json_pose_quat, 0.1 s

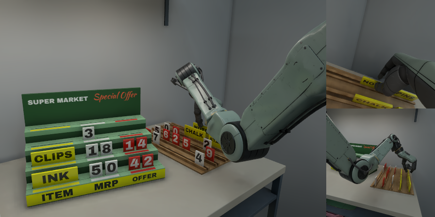R 729 -116 71, 17 -4 -98, 17 -98 7, 5, tips 20 39 148, 21 74 150, 8 52 90, -14 48 80. Base. Camera -169 424 416, 90 -35 -27, -36 -93 3
{"arm": {"position": [0.729, -0.116, 0.071], "rotation": [0.028, 0.992, 0.089, 0.082], "gripper": 0.005, "thumb": [0.020, 0.039, 0.148], "index": [0.021, 0.074, 0.150], "middle": [0.008, 0.052, 0.090], "ring": [-0.014, 0.048, 0.080]}, "base": [0.000, 0.000, 0.000]}

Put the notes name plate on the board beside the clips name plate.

{"arm": {"position": [0.729, -0.115, 0.062], "rotation": [0.030, 0.992, 0.086, 0.086], "gripper": 0.000, "thumb": [0.019, 0.042, 0.148], "index": [0.022, 0.068, 0.150], "ring": [-0.014, 0.049, 0.079]}}
